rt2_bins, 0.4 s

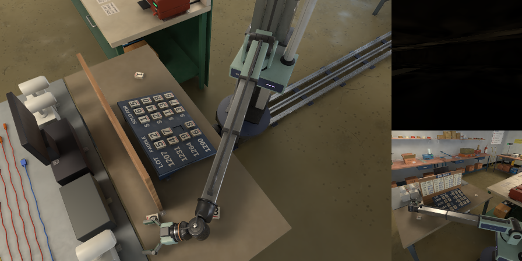R 1203 -72 26, 48 -82 -31, 86 50 0, 96. Base. Camera 1271 192 1100, -47 -23 -85, -44 90 0

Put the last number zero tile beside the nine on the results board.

0 131 166 128 129 128 139 0 128 128 128
